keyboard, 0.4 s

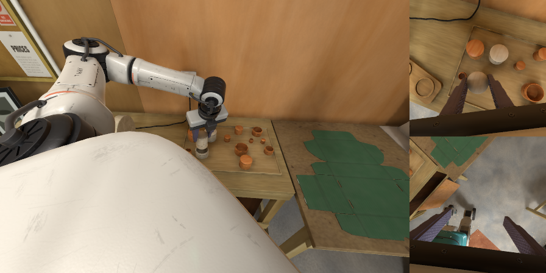R 380 81 -79, 0 100 0, 55 0 -84, 128. L -12 455 474, -14 93 33, 92 0 39, 48. Base. Head 57 44. Camera 1357, 0 69 72, 100 0 0

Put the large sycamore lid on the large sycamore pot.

L> f25 x10
